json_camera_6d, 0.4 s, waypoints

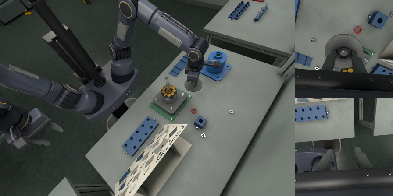R -345 138 527, 19 50 84, -65 71 -27, 50. L 242 -81 759, 20 50 84, -35 84 -41, 35. Base. Camera 1649, -19 -50 -84
{"right": {"position": [-0.345, 0.138, 0.527], "rotation": [0.737, 0.492, -0.464, -0.647, 0.711, -0.275], "gripper": 0.050}, "left": {"position": [0.242, -0.081, 0.759], "rotation": [0.914, 0.216, -0.343, -0.354, 0.838, -0.415], "gripper": 0.035}, "base": [0.000, 0.000, 0.000]}

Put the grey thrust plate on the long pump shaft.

{"right": {"position": [-0.345, 0.138, 0.527], "rotation": [0.737, 0.491, -0.464, -0.647, 0.711, -0.275], "gripper": 0.050}, "left": {"position": [0.129, -0.113, 0.723], "rotation": [0.915, 0.218, -0.339, -0.353, 0.838, -0.415], "gripper": 0.023}, "base": [0.000, 0.000, 0.000]}
